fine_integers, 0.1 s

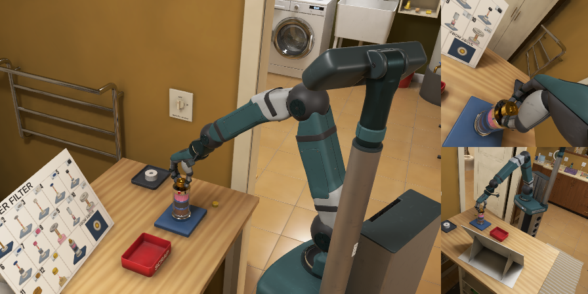R 589 76 163, 0 0 -100, 99 12 0, 27, tips 15 23 124, 21 66 126, 4 64 125. Base. Camera -398 858 1020, 62 -60 -50, -67 -74 5
58930,7648,16322,20886,23460,-8,2651,1531,2338,12429,2089,6565,12586,393,6413,12535,0,0,0

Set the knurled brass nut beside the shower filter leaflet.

58840,7690,16513,20896,23433,-35,1151,1632,3934,12038,2078,5280,12192,398,5819,12338,-2,0,0
